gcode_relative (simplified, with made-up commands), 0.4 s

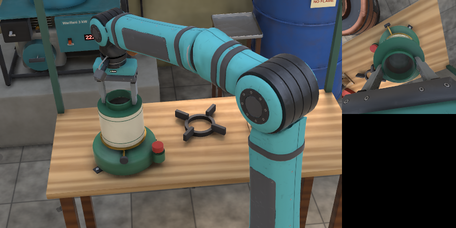R 626 129 926, 0 0 -100, 57 82 0, 75. Camera -519 509 1799, 71 -34 -62, -45 -89 -4

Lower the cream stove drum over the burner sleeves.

G91 G1 X0.9 Y0.4 Z-1.3 A0.0 B0.0 C0.0 S97.3
